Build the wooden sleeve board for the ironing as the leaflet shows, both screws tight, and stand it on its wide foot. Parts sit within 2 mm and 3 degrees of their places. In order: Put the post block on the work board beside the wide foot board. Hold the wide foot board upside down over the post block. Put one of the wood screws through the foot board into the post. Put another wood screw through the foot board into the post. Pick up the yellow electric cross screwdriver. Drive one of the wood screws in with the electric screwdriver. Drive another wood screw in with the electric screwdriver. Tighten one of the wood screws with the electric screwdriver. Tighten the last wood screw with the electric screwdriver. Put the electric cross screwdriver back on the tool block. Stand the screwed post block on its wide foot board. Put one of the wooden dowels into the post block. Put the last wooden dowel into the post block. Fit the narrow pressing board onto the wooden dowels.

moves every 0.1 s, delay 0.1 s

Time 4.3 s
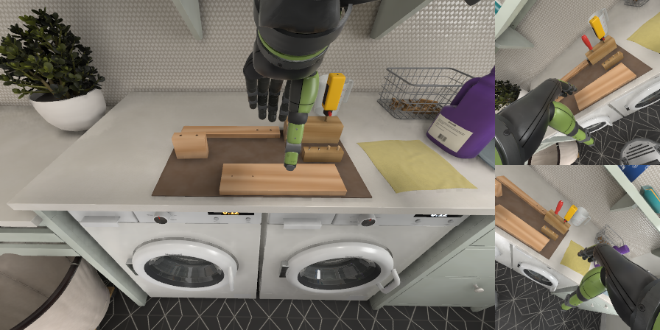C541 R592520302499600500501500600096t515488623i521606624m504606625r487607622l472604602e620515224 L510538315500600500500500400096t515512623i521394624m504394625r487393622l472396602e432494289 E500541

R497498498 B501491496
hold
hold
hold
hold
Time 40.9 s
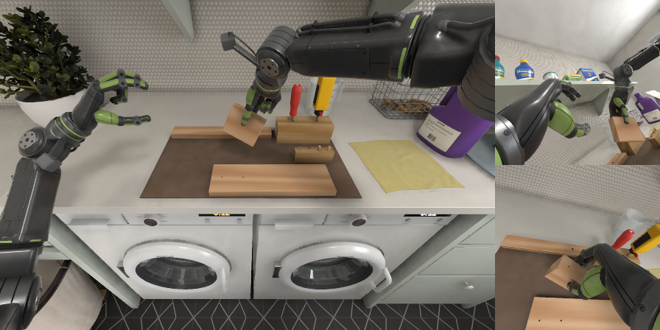C541 R499568380464593503533510594030t516523625i525568625m507568625r490543556l478542551e564511302 L439548363587522544481597489060t515491625i524416626m506416625r490459566l479461560e396599278 E500541

R504502504498509484500e466510507 L501496496517497506500
R504502504498509484500e465514507 L501496495517497506500
R504506503498508486500e469519509 L501496495518498507500
R504510502498507488500e475521508 L502497496518498507500
R503517501499504493500e485521508 L502497497517497506500
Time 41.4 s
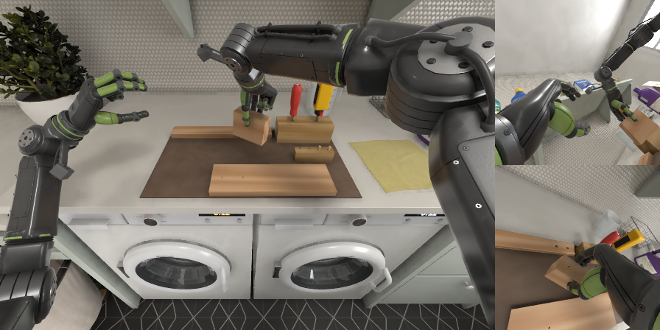C541 R502571383495600501551502586030t516523625i525568625m507568625r490543556l478542551e546520306 L439547362582515555468592523060t515491625i524416626m506416625r490459566l479461560e401599282 E500541

R502522499500502497500e495520508 L502497496517497506500
R502518498e499515506 L502496496517498507500
R502510498e500511505 L502496496517498507500
R501504498 L501497496517498506500
L501497496515498505500
